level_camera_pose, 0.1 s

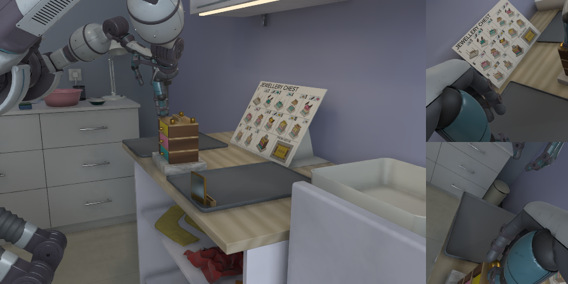R -177 203 1330, 3 100 4, -19 -3 98, 6, tips 21 46 152, 34 73 154, 8 72 153. L -273 117 1597, 5 100 0, -100 5 8, 28, tips 22 -34 153, 34 -83 155, 9 -82 154. Base. Camera 388, 0 23 97, 100 0 0
R456551582503600504481497598006t500500500i500500500m500500500 L432529649505600500400505508028t500500500i500500500m500500500 B500500500

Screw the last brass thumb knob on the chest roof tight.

R456551583504600503498497600000t501515495i498492497m500496498 L432530649505600500400505508028
